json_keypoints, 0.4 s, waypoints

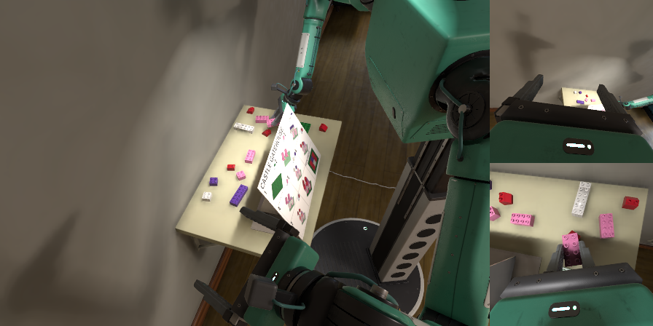R 359 -467 83, 55 -2 -83, -6 -100 -2, 30. L 537 420 636, 65 -68 -34, -61 -73 30, 110. Base. Camera 491 637 1065, 1 -66 -75, -99 7 -8
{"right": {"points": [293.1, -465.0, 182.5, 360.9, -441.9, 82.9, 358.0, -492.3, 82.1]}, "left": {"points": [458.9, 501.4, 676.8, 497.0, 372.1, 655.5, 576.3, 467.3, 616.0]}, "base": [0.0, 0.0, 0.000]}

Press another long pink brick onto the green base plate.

{"right": {"points": [188.9, -447.1, 165.1, 268.6, -452.5, 73.4, 255.8, -490.0, 73.0]}, "left": {"points": [459.2, 502.0, 676.5, 497.3, 372.7, 655.2, 576.6, 467.9, 615.8]}, "base": [0.1, 0.0, 0.000]}
